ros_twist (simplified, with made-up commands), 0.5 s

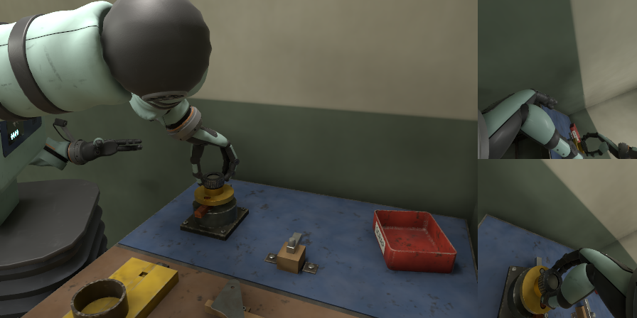R 422 -30 101, 0 0 -100, 96 28 0, 38, tips 11 13 105, 20 64 106, 6 64 106. L 220 211 104, 55 -78 31, -83 -49 25, 81, tips 13 10 103, 18 -89 104, 3 -90 105. Camera 362 -676 394, 16 92 -37, 98 -18 -3

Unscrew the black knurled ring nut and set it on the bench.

right_twist: {linear: {x: 0.000, y: -0.002, z: -0.002}, angular: {x: 0.00, y: 0.03, z: 1.80}}
right_gripper: {position: 0.020}
right_thumb: {thumb_x: 0.002, thumb_y: 0.045, thumb_z: -0.011}
right_index: {index_x: -0.002, index_y: -0.023, index_z: -0.004}
right_middle: {middle_x: -0.002, middle_y: -0.024, middle_z: -0.007}
left_twist: {linear: {x: 0.000, y: -0.001, z: 0.000}, angular: {x: 0.00, y: 0.00, z: 0.00}}
left_gripper: {position: 0.081}
left_thumb: {thumb_x: 0.000, thumb_y: 0.000, thumb_z: 0.000}
left_index: {index_x: 0.000, index_y: 0.000, index_z: 0.000}
left_middle: {middle_x: 0.000, middle_y: 0.000, middle_z: 0.000}
